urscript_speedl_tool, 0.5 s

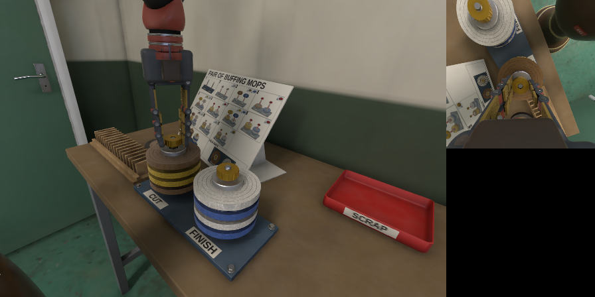R -107 186 437, 0 100 0, -92 0 -39, 38. Base. Camera 344, 2 44 90, 100 -4 0

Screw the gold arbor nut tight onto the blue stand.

speedl(in_tool([0.001, 0.000, 0.001, 0.00, 0.01, 1.15]), a=5)
rq_move(200)
set_base([0.000, 0.000, 0.000])
